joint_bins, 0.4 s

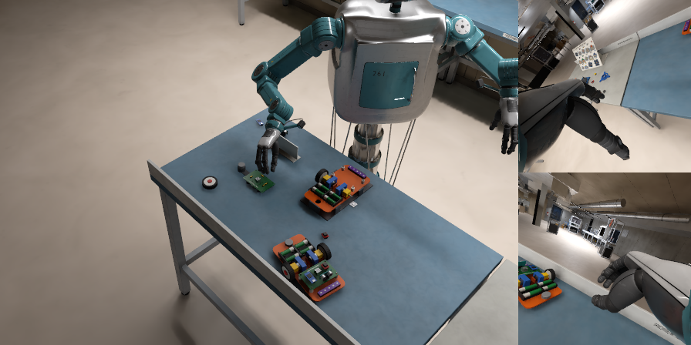R joints -20 42 16 124 1 -50 72, 438 -462 197, 57 2 -82, 64 -64 43, 26, tips 15 27 124, 23 68 126, 6 67 125. L joints 47 45 -21 122 46 -105 38, 467 280 327, 0 0 -100, -100 0 0, 96, tips 15 12 123, 21 -106 124, 4 -106 125. Torso joints 430. Base. Camera 1694 -547 1389, -72 3 -69, 4 100 0

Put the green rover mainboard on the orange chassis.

122 120 153 139 160 55 85 68 128 128 128 128 128 128 128 128 128 128 128 128 128 128 128 128 255 128 128 128 128 128 128 128 128 128 128 128 128 128
